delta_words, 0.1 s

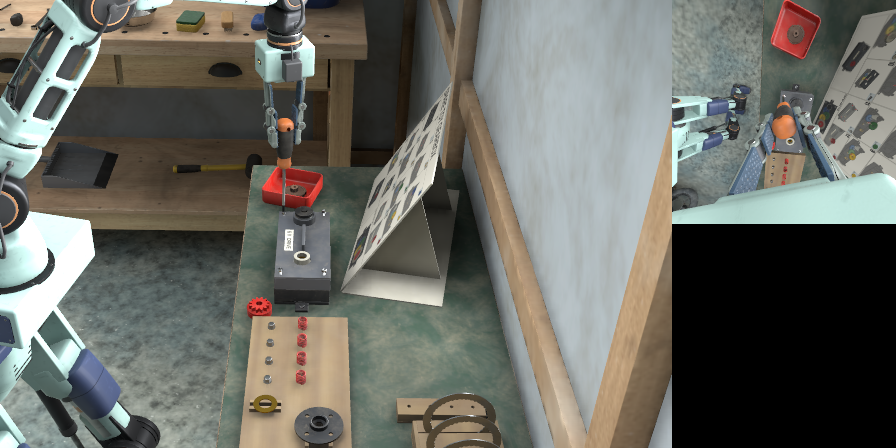R -76 803 1496, -1 100 0, 93 1 38, 32. Base. Camera 1051, 1 56 83, 100 -3 0

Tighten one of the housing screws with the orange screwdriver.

R right 2 ccw 28 close 10 B500500500
